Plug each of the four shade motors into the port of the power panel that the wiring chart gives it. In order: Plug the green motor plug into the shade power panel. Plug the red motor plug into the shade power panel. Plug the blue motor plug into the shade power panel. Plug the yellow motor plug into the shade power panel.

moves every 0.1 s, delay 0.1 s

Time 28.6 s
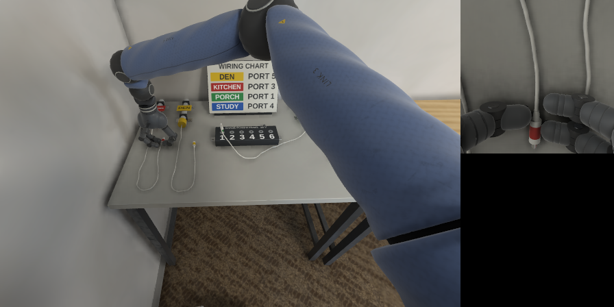C547 R426652407500600500400500508008t500483658i515514659m485513660e521528364

Rt500499500i500496500m500501500
Ri500496500m500501500
Ri500496500
Ri500496501
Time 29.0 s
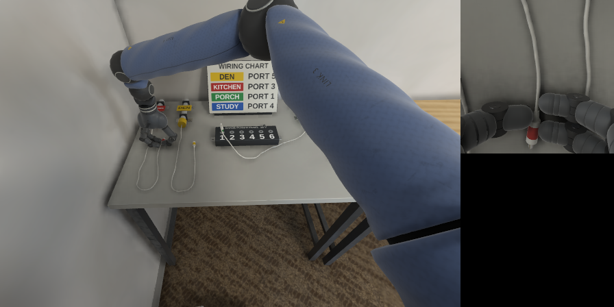C547 R426653407500600500400500508005t500484658i515510659m485512659e521528364

Rt500499501i500496501
Ri500496501
Ri500496501
Rt500502500i500501500m500499500
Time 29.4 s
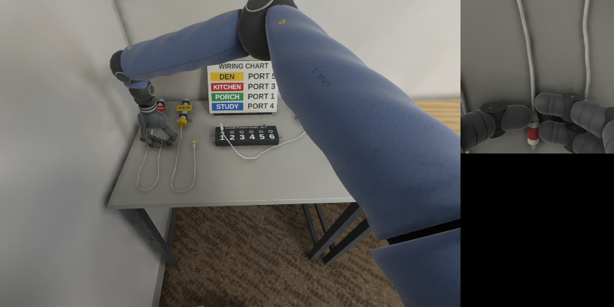C547 R426653407500600500400500508004t500483658i515506659m485513659e521528364

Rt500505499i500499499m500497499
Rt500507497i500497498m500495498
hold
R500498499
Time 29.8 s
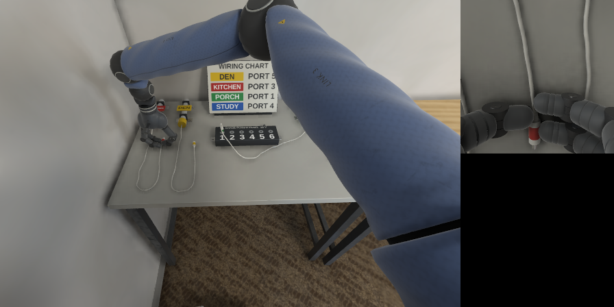C547 R426653407500600500400500508001t500485658i515505659m485512659e521528364

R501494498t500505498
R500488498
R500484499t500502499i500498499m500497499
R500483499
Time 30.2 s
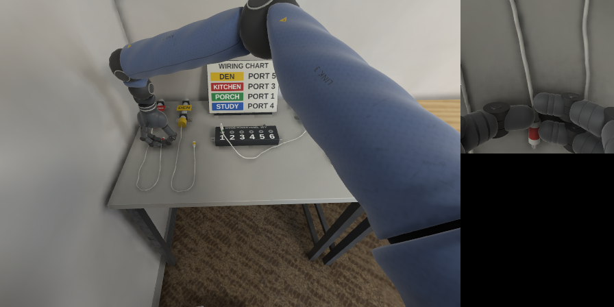C547 R426650407500600500400500508001t500486658i515505659m485512660e522526364

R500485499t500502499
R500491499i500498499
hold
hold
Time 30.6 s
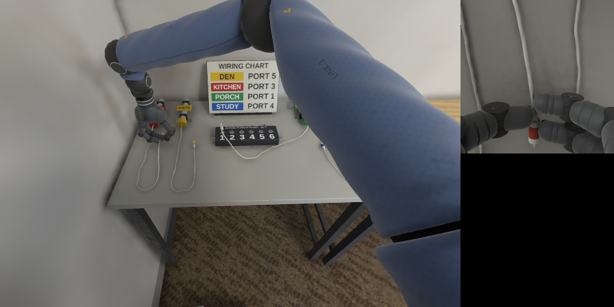C547 R426645407500600500400500508001t500485658i515506659m485512660e522523364

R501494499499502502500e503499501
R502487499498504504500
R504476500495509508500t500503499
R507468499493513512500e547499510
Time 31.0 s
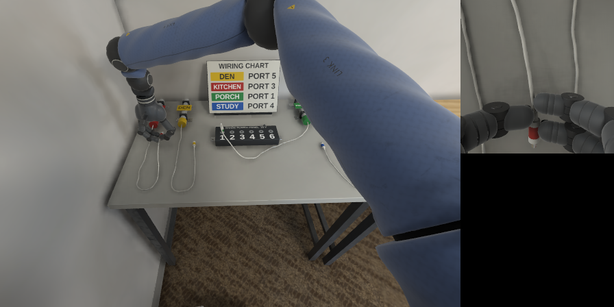C547 R427642407496600498401496513001t500485658i515506659m485512660e529522365

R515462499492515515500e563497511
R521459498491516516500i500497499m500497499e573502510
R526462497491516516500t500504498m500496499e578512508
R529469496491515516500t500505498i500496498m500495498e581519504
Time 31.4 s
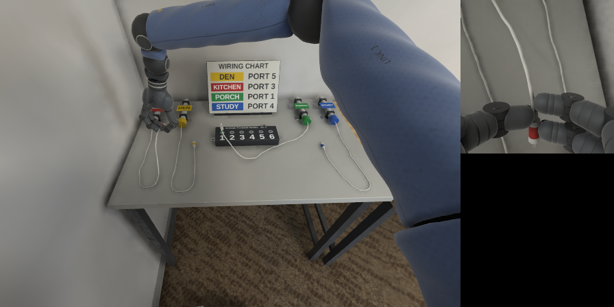C547 R432626407474596490409479536001t500485658i515506660m485512660e558522369

R532475496491515515500t500506497i500495497
R535479496491515515500m500494498
R537483496492514515500t500506497
R540486496491514515500
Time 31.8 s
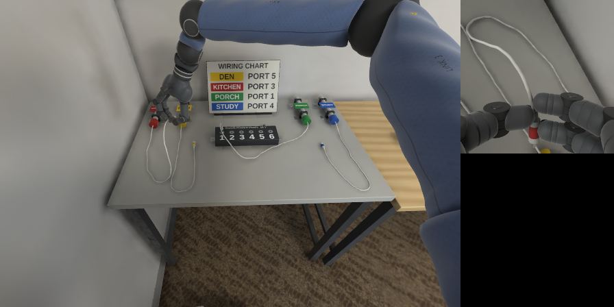C547 R446615406452587488426467558000t500486658i515505660m485511660e592533367

R541489496491515515500e578541481
R543491496491516516500m500494497e577542473
R545492497491516517500
R547494499490517517500
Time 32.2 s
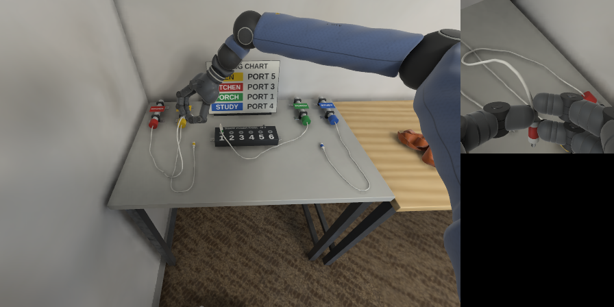C547 R464610405431572492450461577000t500486659i515505660m485511660e624550357

R549495502490518518500
R550498504490518519500e566549449
R551501507490519519500e560548445
R551504510489519519500e552547444
